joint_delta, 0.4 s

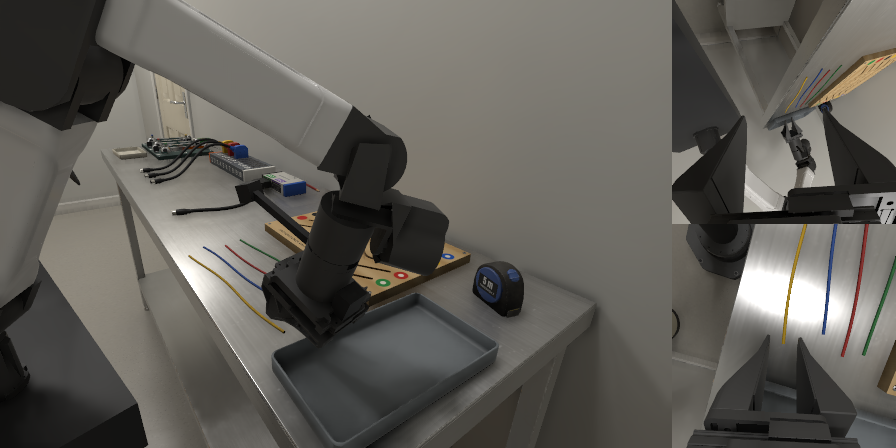R joints -43 32 88 76 74 43, 338 -457 44, 1 38 -93, 100 1 2, 27. L joints 63 -30 141 18 91 -25, 217 39 115, 37 -69 -62, 92 19 35, 75. Camera 93 -775 319, 69 62 -38, 68 -74 2

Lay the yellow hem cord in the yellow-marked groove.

R509499557435498504500
